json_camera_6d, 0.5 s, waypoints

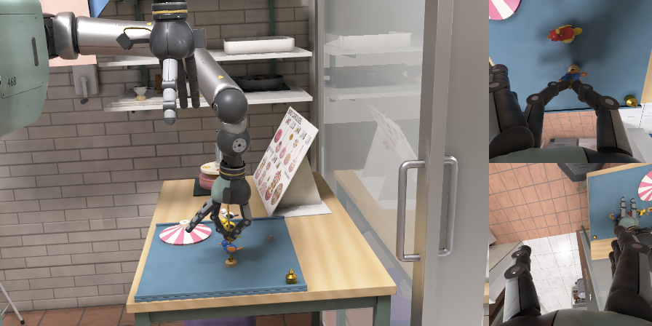R -118 -98 923, 4 96 27, 4 -27 96, 126, tips 0 -75 145, 23 74 147, 0 74 147, -23 74 147. L -36 165 1257, -5 93 37, 97 13 -19, 1, tips 0 11 144, 23 -95 136, 0 -8 146, -23 -94 136. Base. Camera 591, -4 -96 -27
{"right": {"position": [-0.118, -0.098, 0.923], "rotation": [-0.998, 0.031, 0.047, 0.037, -0.270, 0.962], "gripper": 0.126, "thumb": [0.000, -0.075, 0.145], "index": [0.023, 0.074, 0.147], "middle": [0.000, 0.074, 0.147], "ring": [-0.023, 0.074, 0.147]}, "left": {"position": [-0.036, 0.165, 1.257], "rotation": [0.226, -0.347, 0.910, 0.973, 0.129, -0.192], "gripper": 0.001, "thumb": [0.000, 0.011, 0.144], "index": [0.023, -0.095, 0.136], "middle": [0.000, -0.008, 0.146], "ring": [-0.023, -0.094, 0.136]}, "base": [0.000, 0.000, 0.000]}

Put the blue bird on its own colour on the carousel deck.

{"right": {"position": [-0.118, -0.098, 0.923], "rotation": [-0.998, 0.033, 0.048, 0.037, -0.270, 0.962], "gripper": 0.126, "thumb": [0.000, -0.075, 0.145], "index": [0.023, 0.074, 0.147], "middle": [0.000, 0.074, 0.147], "ring": [-0.023, 0.074, 0.147]}, "left": {"position": [-0.041, 0.111, 1.251], "rotation": [0.225, -0.347, 0.910, 0.973, 0.129, -0.191], "gripper": 0.000, "thumb": [0.000, 0.008, 0.143], "index": [0.023, -0.085, 0.142], "middle": [0.000, -0.003, 0.144], "ring": [-0.023, -0.087, 0.141]}, "base": [0.000, 0.000, 0.000]}
